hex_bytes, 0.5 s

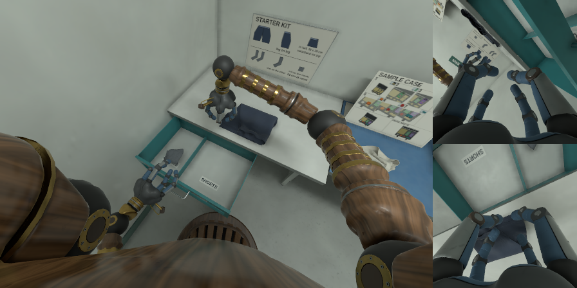R 23 631 552, -1 100 0, 18 0 98, 58, tips 0 -20 179, 33 0 179, 0 57 179, -33 0 179. L -225 704 291, 50 21 84, -11 98 -18, 57, tips 0 20 179, 32 0 179, 0 -56 179, -33 0 179. Base. Head 10 58. Camera 1585, 0 85 53, 100 0 0

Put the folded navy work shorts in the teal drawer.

57A90B7F67FB806797B528008008008008008008008008008008008007EF72AA4274D7FA7F7B59800800800800800800800800800800800800800800800800800
